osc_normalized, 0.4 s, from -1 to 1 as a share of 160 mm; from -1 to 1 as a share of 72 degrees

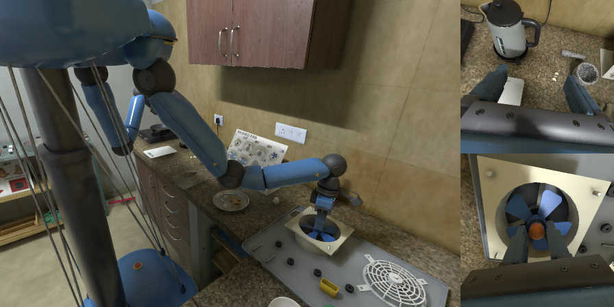R 388 -656 821, 1 0 -100, -99 -16 0, 33. L 512 338 1009, 70 -12 -71, -16 -99 0, 94. Base. Camera -283 -775 1326, 73 57 -39, 63 -78 3

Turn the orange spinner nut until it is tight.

[0.002, 0.000, 0.004, 0.001, 0.003, 0.002, 0.57, 0.000, 0.000, 0.000, 0.000, 0.000, 0.000, -1.00, 0.000, 0.000, 0.000]
